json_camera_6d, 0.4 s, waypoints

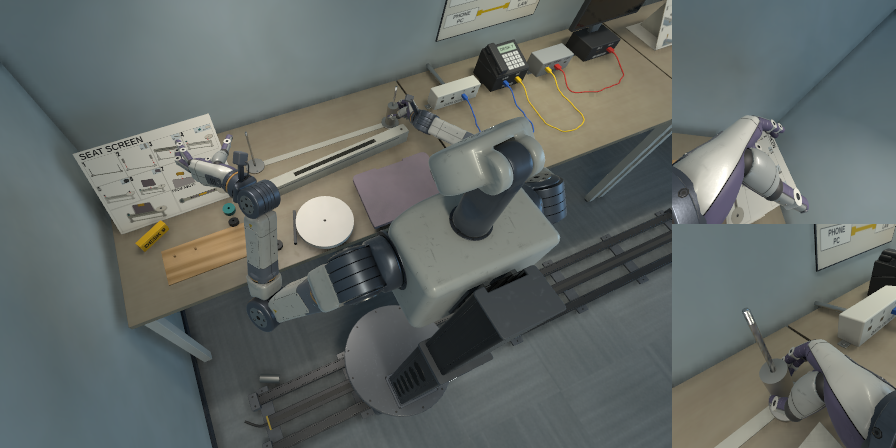R 228 -446 1541, -68 2 74, 45 -78 43, 34, tips 16 21 124, 24 71 125, 6 70 125, -10 43 56, -22 42 51. L -315 -195 922, -24 -78 58, 97 -19 15, 96, tips 15 11 123, 23 -106 124, 6 -105 125, -10 -40 66, -22 -39 60. Base. Camera 1962, 1 -49 -87
{"right": {"position": [0.228, -0.446, 1.541], "rotation": [-0.579, -0.627, -0.521, 0.453, -0.779, 0.435], "gripper": 0.034, "thumb": [0.016, 0.021, 0.124], "index": [0.024, 0.071, 0.125], "middle": [0.006, 0.070, 0.125], "ring": [-0.010, 0.043, 0.056], "little": [-0.022, 0.042, 0.051]}, "left": {"position": [-0.315, -0.195, 0.922], "rotation": [0.006, -0.602, -0.798, 0.971, -0.187, 0.148], "gripper": 0.096, "thumb": [0.015, 0.011, 0.123], "index": [0.023, -0.106, 0.124], "middle": [0.006, -0.105, 0.125], "ring": [-0.010, -0.040, 0.066], "little": [-0.022, -0.039, 0.060]}, "base": [0.000, 0.000, 0.000]}

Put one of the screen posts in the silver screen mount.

{"right": {"position": [0.228, -0.446, 1.542], "rotation": [-0.579, -0.628, -0.520, 0.453, -0.778, 0.435], "gripper": 0.052, "thumb": [0.016, 0.013, 0.124], "index": [0.024, 0.080, 0.125], "middle": [0.007, 0.080, 0.125], "ring": [-0.010, 0.042, 0.060], "little": [-0.022, 0.040, 0.054]}, "left": {"position": [-0.315, -0.195, 0.922], "rotation": [0.006, -0.602, -0.798, 0.971, -0.187, 0.148], "gripper": 0.096, "thumb": [0.015, 0.012, 0.123], "index": [0.023, -0.106, 0.124], "middle": [0.006, -0.105, 0.125], "ring": [-0.010, -0.040, 0.066], "little": [-0.021, -0.039, 0.060]}, "base": [0.000, 0.000, 0.000]}
